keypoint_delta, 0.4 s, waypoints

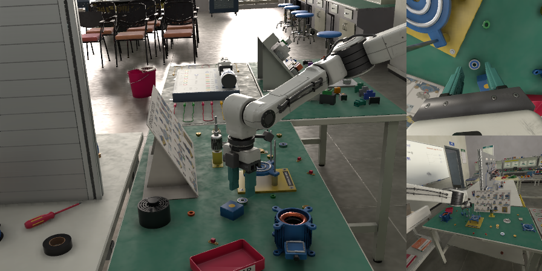R 76 587 1121, -1 100 0, 66 0 -75, 50. Base. Camera 1369, -2 36 93, 100 5 0

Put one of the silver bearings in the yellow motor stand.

R501536500499499500499499500 B500500500
